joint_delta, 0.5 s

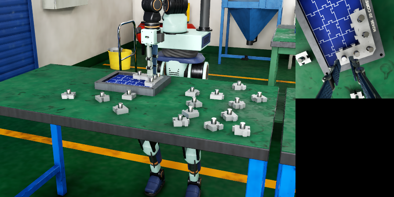R joints -41 37 -45 116 39 43 67, 461 40 87, 0 0 -100, -100 8 0, 28. Torso joints 401. Base. Camera 1852 590 480, -87 -36 -33, -38 93 0

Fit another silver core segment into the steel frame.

B515533500
